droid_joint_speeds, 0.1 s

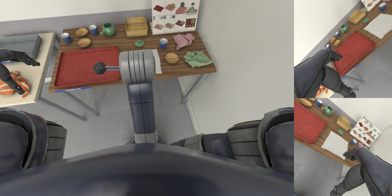R joints -92 50 47 116 -63 -102 5, 361 36 322, 0 0 -100, 100 0 0, 96, tips 15 -12 123, 21 106 124, 4 106 125, -13 107 122, -28 104 102. L joints 97 65 -40 118 81 -107 4, 320 419 394, 0 0 -100, -100 0 0, 96, tips 15 12 123, 21 -106 124, 4 -106 125, -13 -107 122, -28 -104 102. Torso joints 679. Base. Head 0 66. Camera 91 3 717, 41 0 -91, 0 -100 0

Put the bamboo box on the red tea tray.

[0.03, 0.02, 0.01, -0.08, 0.01, 0.03, 0.02, 0.00, 0.000, 0.000, 0.000, 0.000, 0.000, 0.000, 0.000, 0.000, 0.000, 0.000, 0.000, 0.000, 0.000, 0.000, 0.000, -0.02, -0.01, -0.04, -0.06, -0.05, 0.03, -0.04, 0.00, 0.000, 0.000, 0.000, 0.000, 0.000, 0.000, 0.000, 0.000, 0.000, 0.000, 0.000, 0.000, 0.000, 0.000, 0.000, 0.000, 0.065, 0.032, 0.03, 0.00, 0.00]
